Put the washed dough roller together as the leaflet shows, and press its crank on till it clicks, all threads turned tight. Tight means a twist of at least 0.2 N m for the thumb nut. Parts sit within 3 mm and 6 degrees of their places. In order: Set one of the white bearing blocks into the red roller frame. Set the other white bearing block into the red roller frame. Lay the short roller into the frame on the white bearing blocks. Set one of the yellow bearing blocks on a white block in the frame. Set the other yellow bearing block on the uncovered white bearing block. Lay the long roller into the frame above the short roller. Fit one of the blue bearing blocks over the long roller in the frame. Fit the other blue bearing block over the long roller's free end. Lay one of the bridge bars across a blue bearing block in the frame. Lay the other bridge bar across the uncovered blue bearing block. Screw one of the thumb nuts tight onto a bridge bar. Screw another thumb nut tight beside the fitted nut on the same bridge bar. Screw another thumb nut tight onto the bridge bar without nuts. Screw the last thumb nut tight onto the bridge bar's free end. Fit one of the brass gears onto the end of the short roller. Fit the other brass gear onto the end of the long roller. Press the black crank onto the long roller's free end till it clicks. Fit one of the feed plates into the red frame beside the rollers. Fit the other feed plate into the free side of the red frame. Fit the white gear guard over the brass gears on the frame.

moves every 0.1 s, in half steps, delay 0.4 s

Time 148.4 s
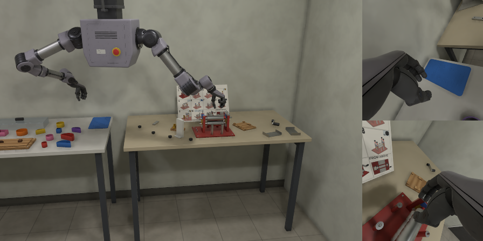C520 R568660769503600497592499539033t515523624i523571625m505571625r489540565l473538559e514603685 L320648778500600501454501411031t515476624i523430625m505430625r487430621l467429609e272569690

R397516532500432502500
R401516529502432502500
R401516529502430502500
R401518527500430502500
R403516529501430504500
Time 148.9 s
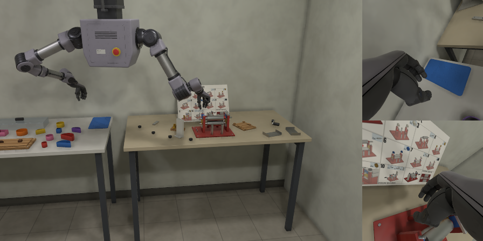C520 R540664778503600499557499582034t515523624i523571625m505571625r489540566l473538560e503609680 L320648778500600501454501411031t515476624i523430625m505430625r487430621l467429609e273569690

R401516529501430504500
R401516527501430504500
R397520528500430502500
R397520528500430502500
R395522528498432502500
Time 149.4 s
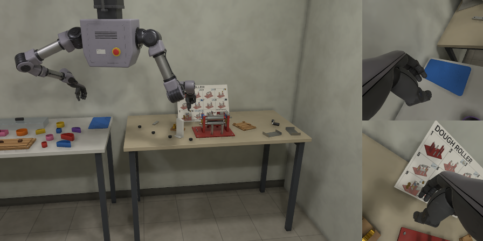C520 R515668785502600501500499600034t515523624i523572625m505571625r489540566l473538560e495614682 L320648778500600501454501411031t515476624i523430625m505430625r487430621l467429609e273569690

R391524531499434504500
R389526531499438504500
R387528529500440502500
R391532527500446502500
R396536524498454500500
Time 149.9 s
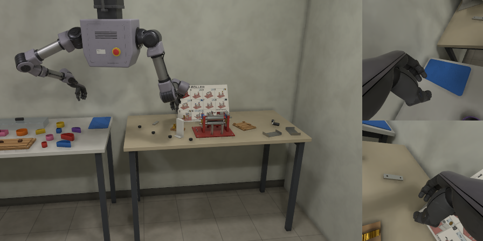C520 R489673792501600502443499582034t515523624i523572625m505571625r489540566l473538560e483618694 L320648778500600501454501411031t515476624i523430625m505430625r487430621l467429609e273569690

R408550522498462500500
R424560518500470500500
R455560510500482500500
R484548502
R500534498
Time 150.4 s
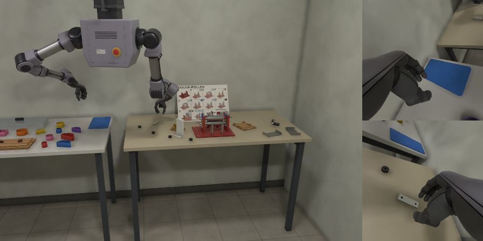C520 R461682799499600501411499546034t515523624i523572625m505571625r489540566l473538560e465618713 L320648778500600501454501411031t515476624i523430625m505430625r487430621l467429609e273569690

R502522500
R500510502
hold
hold
R500512500
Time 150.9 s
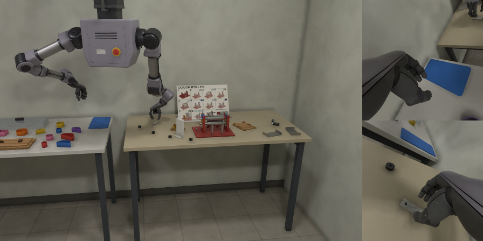C520 R453694800499600500407499536034t515523624i523572625m505571625r489540566l473538560e460614723 L320648778500600501454501411031t515476624i523430625m505430625r487430621l467429609e273569690

R502524500
R502528500
R500526500
R500520500
R500516500
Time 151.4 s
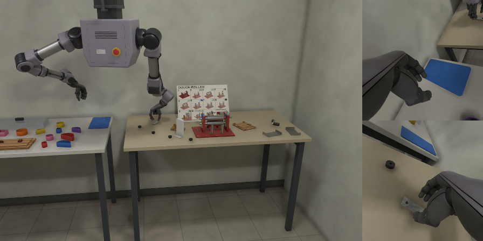C520 R453697800499600500407499536034t515523624i523572625m505571625r489540566l473538560e460614724 L320648778500600501454501411031t515476624i523430625m505430625r487430621l467429609e272569690

hold
R500504500
hold
hold
Rm500499500
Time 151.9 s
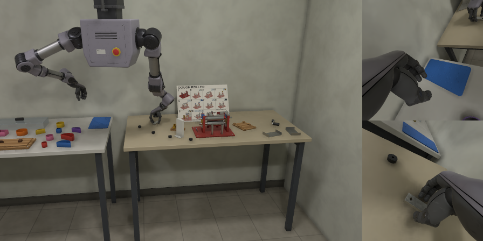C520 R453702801499600500407499536034t515523624i523572625m505571625r489540566l473538560e462612729 L320648778500600501454501411031t515476624i523430625m505430625r487430621l467429609e272569690

Rt499504500i500496500m500495500
Rt499507500i499493500m500492500
Rt499510500i499490500m500496500
Rt500504500i500496500m500495500
Rt500504500i500496500m500496500
Ri500499500m500499500
Rt501509498i500496499m500498499r500500498l500500498
Rt502515495i500494498m500495497r500500497
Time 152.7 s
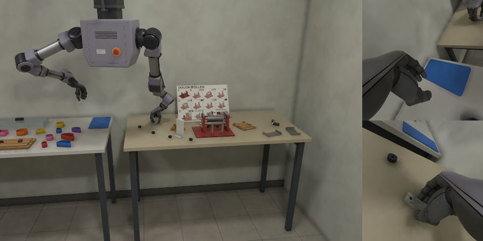C520 R453702801499600500407499537022t515527624i522565625m505565625r489540566l473538560e462612729 L320648779500600501454501411031t515476624i523430625m505430625r487430621l467429609e273569690

Rt502515495r500500497l500500497
R498502498t502515496i499492498m500493498r500500497
R500498498m500493498r500500497l500500498
R500494498r500500497l500500498
R500486500r500501497l500500498
R500478502
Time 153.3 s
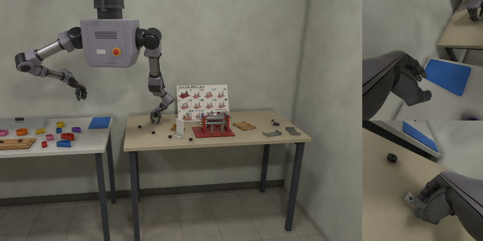C520 R453702801499600500407499536017t515530624i522563625m505563625r489540563l473538557e462612729 L320648779500600501454501411031t515476624i523430625m505430625r487430621l467429609e272569690

R498468502r500501498l500501498
R500466500
R500476498r500501498l500501498
hold
hold
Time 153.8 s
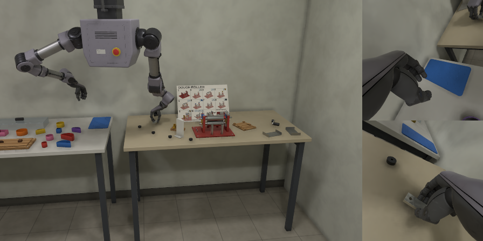C520 R453699801499600501407499537017t515530624i522563625m505563625r488541558l473538554e461613727 L320648778500600501454501411031t515476624i523430625m505430625r487430621l467429609e272569690

Rt501515495i499491497r500501499l500501499
R500496500
R500480500
R502462500500498500500
R516440496
R537426487500496502500
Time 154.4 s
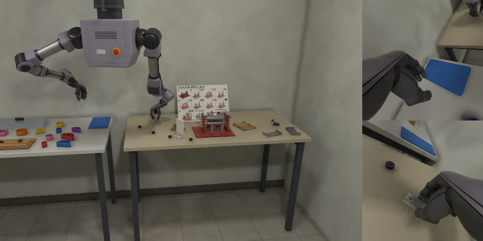C520 R453695800499600501407499537017t515530624i522563625m505563625r488543556l472539552e460614724 L320648778500600501454501411031t515476624i523430625m505430625r487430621l467429609e272569690

R567432473500492502500
R592444464500488500500
R602456460498486500500
R605458458498484502500
R609462455498482502500
